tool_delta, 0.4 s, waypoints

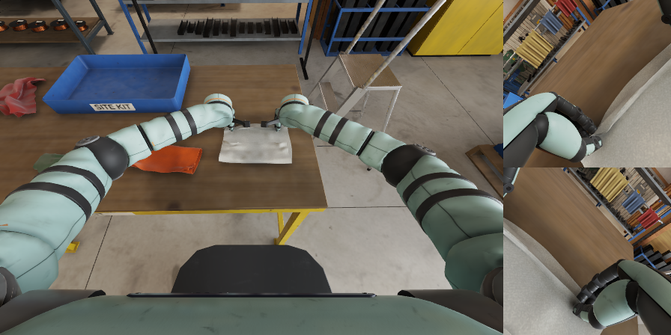R 97 544 502, -3 100 2, 0 -2 100, 0, tips 13 34 103, 17 47 105, 3 47 104. L -75 544 503, 2 100 2, 0 2 -100, 0, tips 14 -33 103, 18 -46 105, 3 -46 104. Base. Head 0 55. Camera 556, 0 86 52, 100 0 0

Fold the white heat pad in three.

R499496489496500501500t500504499i500496499m500498499 L500504489504501500499t499495499i500506498m500501499 B500500500
